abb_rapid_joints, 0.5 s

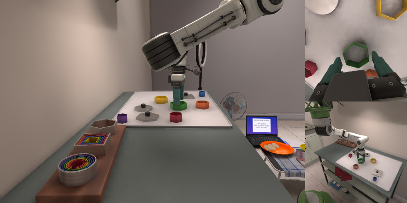R joints -39 66 102 120 -63 -93 -83, 622 -150 49, 0 0 -100, -1 -100 0, 83. Torso joints 435. Base. Camera 446 818 289, 29 -92 -25, -96 -29 -3
MoveAbsJ [-38.6,65.6,101.9,119.9,-63.2,-92.7,-82.8], vmax, fine, tool0;
g_MoveTo 82.6;
Set_torso [435.2];
Set_base [0.0,0.0,0.0];

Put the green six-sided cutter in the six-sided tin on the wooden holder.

MoveAbsJ [-38.9,64.9,102.9,119.0,-62.0,-91.9,-82.2], vmax, fine, tool0;
g_MoveTo 65.6;
Set_base [0.0,-0.1,0.0];
